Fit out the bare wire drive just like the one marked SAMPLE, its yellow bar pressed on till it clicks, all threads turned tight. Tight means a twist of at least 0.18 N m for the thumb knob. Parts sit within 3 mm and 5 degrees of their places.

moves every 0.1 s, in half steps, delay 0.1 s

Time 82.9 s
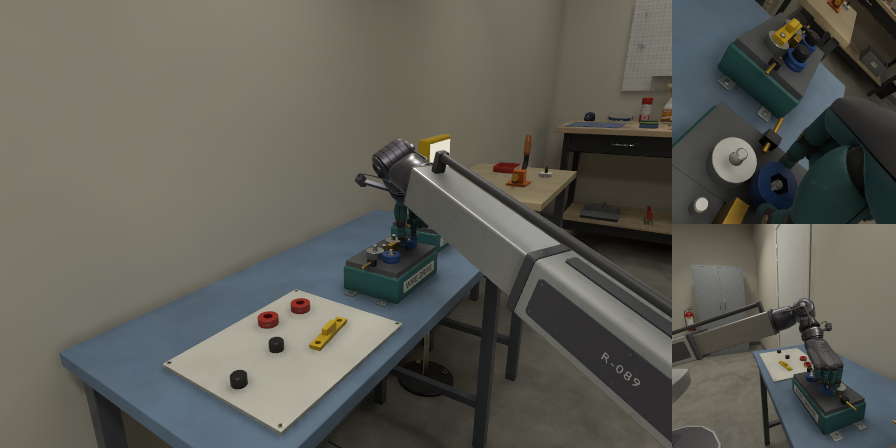C517 R541587499500600500556500583015t515522622i515571623m507533570r492529564l483531556e540543453

R500512500
R499510502
Rt501523493
hold
hold
R500500500t500512497i502488498r500500499
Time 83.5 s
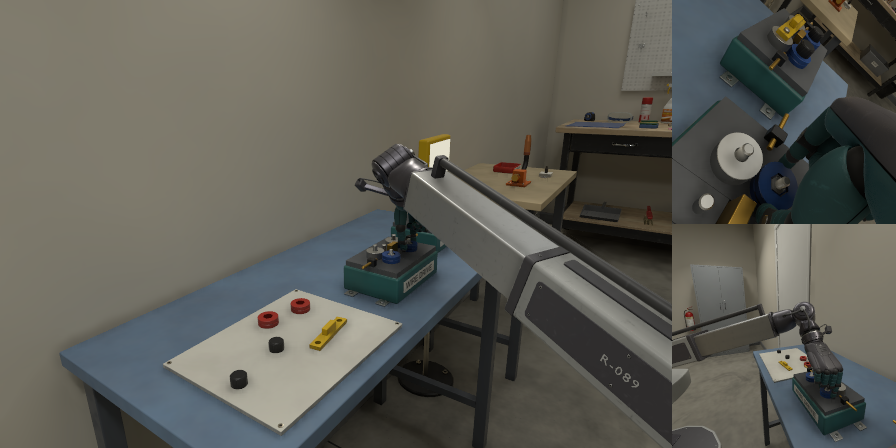C517 R541589499500600500556500583015t515522622i515571623m507533570r492529564l483531556e540545453

R502498501t501500500i500501500r500500499
Rt500499500r499500500
Rr499500500
Rt500499500i499500500r500500499
Ri500501500r500500499
Rt500496500i500504500m500500501r500500501l500500501
Ri500504500m500502505r500501507l500500502
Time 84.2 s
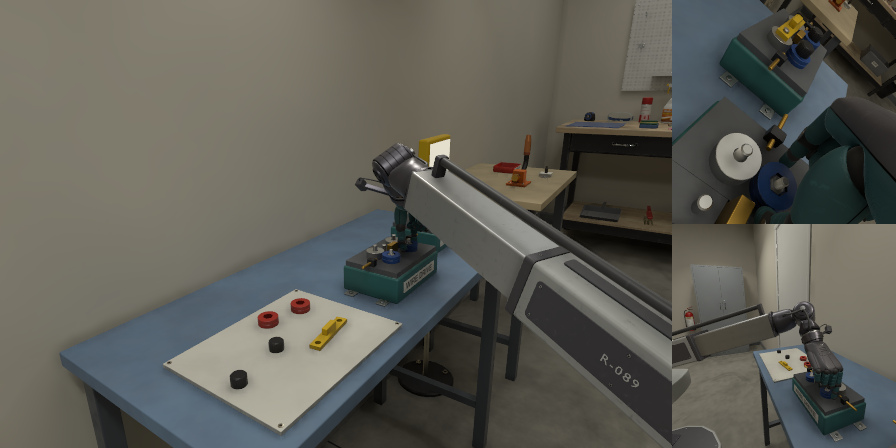C517 R541589499500600500556500583019t515519622i514574623m507533570r492529564l483531556e540545453

Rt500498500i500503500m499501510r500501506l500501507
R500496500m499500510r499502509l500501507
R500474500m499502509r499502508l500500510
R498446499m500503505r499501503l500500506
R492426488m500503505r500501503l500500505
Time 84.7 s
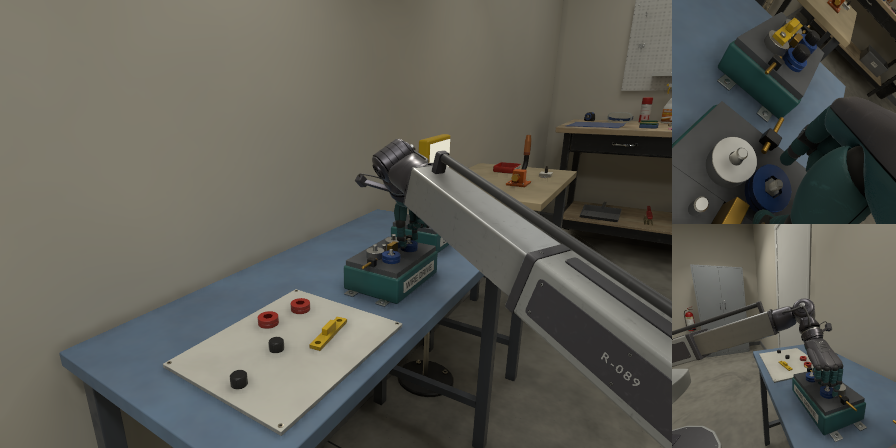C517 R541585499500600500556500583024t515517622i515578623m506534582r491531575l482531566e540543453

R481422473500498500500r500500502
R463446448500496500500
R447476426500494500500m500500502l500501502
R437496413m500500501
R437504413498496499500
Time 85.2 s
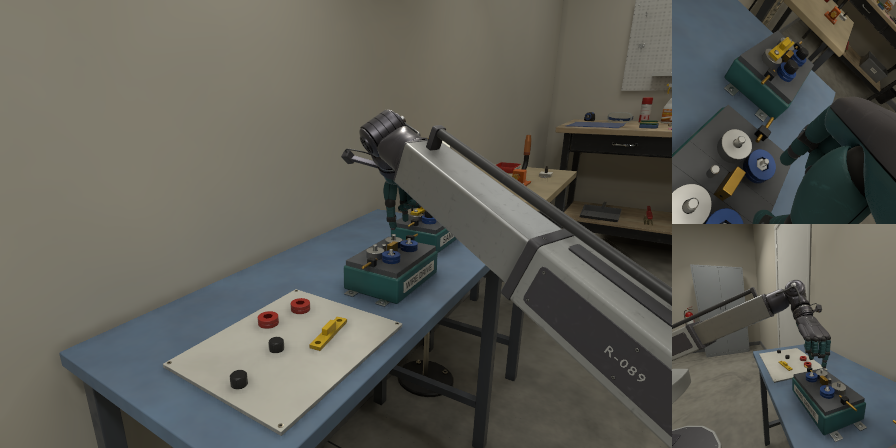C517 R532571486500600501554500584025t515517622i515578623m506536586r491531578l482532570e534530443

R437506413498494499500
R438506411
R438510411499496502500
R439514414499496502500
R440524416498494499500
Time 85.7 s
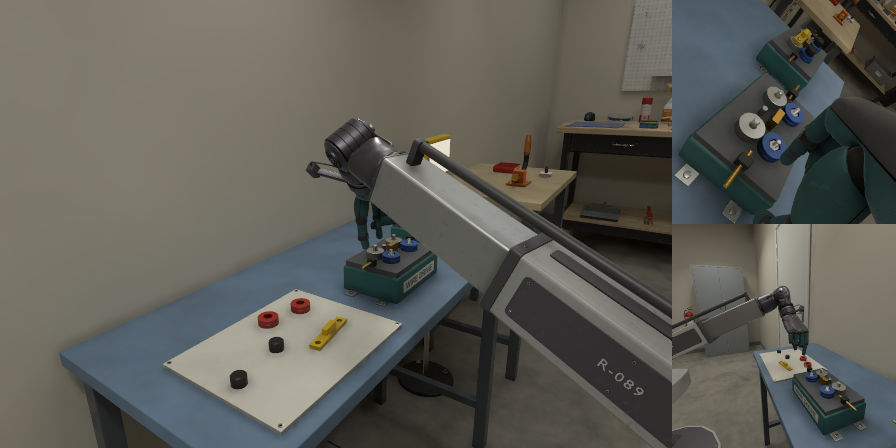C517 R515573462500600501551499586025t515517622i515578623m506536587r491531579l482532570e522532421

R441536419
R443544420497496501500
R444548422497496501500
R451548432497496501500
R456552440497496501500
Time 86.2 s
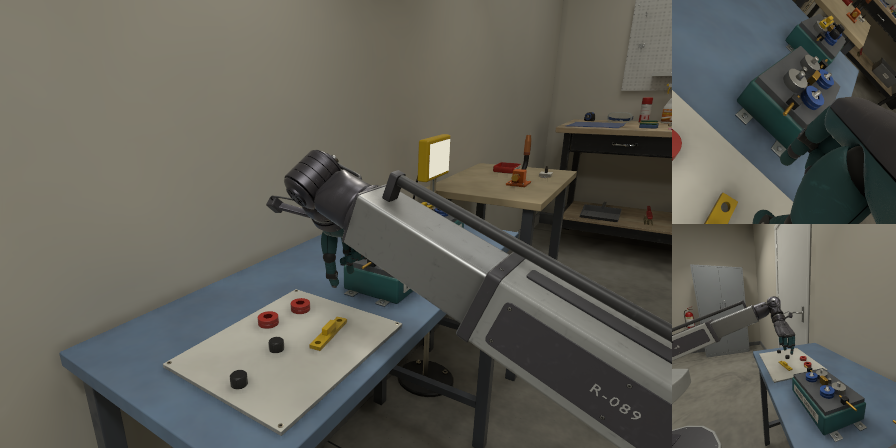C517 R500584440500600500547499588025t515517622i515578623m506536587r491531579l482532570e510540401

R471556460500496500500
R484556480500496500500
R496536494
R500514500
hold
